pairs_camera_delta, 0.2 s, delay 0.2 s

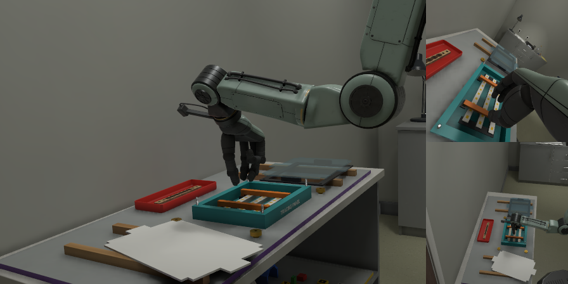R 70 83 1177, 6 99 15, 62 -15 77, 30, tips 19 32 149, 31 80 150, 8 81 150, -14 48 79. Base. Camera 370, -6 -99 -15

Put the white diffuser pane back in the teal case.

position x=-14 y=-5 z=-50 rotation rx=-6.4 ry=-19.2 rz=-9.9 grip=-11 thumb thumb_x=+0 thumb_y=+5 thumb_z=+0 index index_x=+0 index_y=-6 index_z=+0 middle middle_x=+0 middle_y=-5 middle_z=+0 ring ring_x=+0 ring_y=+0 ring_z=+0 | base forward=+0 left=+0 turn_left=+0.0
